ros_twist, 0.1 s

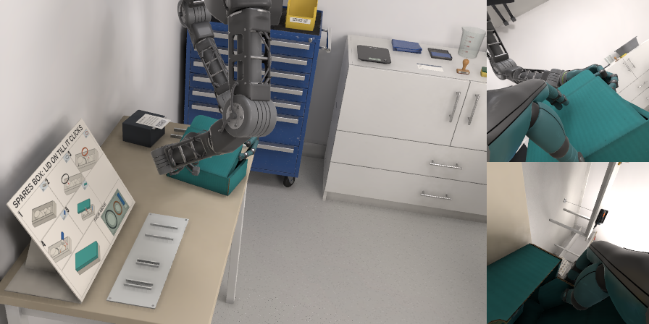R -38 49 93, 49 80 -34, -87 46 -17, 0, tips 12 41 123, 20 53 125, 6 53 124, -10 43 55. L 79 55 98, -36 -50 -79, 45 64 -62, 96, tips 15 10 124, 24 -104 125, 7 -104 125, -10 -40 66. Base. Camera 351 1560 1017, -22 -83 -52, -97 21 9

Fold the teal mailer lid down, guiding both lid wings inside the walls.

right_twist: {linear: {x: 0.000, y: 0.000, z: 0.000}, angular: {x: 0.00, y: 0.00, z: 0.00}}
right_gripper: {position: 0.000}
right_thumb: {thumb_x: -0.017, thumb_y: -0.091, thumb_z: 0.050}
right_index: {index_x: -0.003, index_y: 0.066, index_z: 0.032}
right_middle: {middle_x: 0.005, middle_y: 0.044, middle_z: 0.030}
right_ring: {ring_x: 0.000, ring_y: 0.000, ring_z: 0.000}
left_twist: {linear: {x: 0.005, y: -0.009, z: -0.008}, angular: {x: 0.00, y: 0.00, z: 0.00}}
left_gripper: {position: 0.095}
left_thumb: {thumb_x: 0.000, thumb_y: 0.000, thumb_z: 0.000}
left_index: {index_x: 0.000, index_y: 0.000, index_z: 0.000}
left_middle: {middle_x: 0.000, middle_y: 0.000, middle_z: 0.000}
left_ring: {ring_x: 0.000, ring_y: 0.000, ring_z: 0.000}
cmd_vel: {linear: {x: 0.000, y: 0.000}, angular: {z: 0.00}}
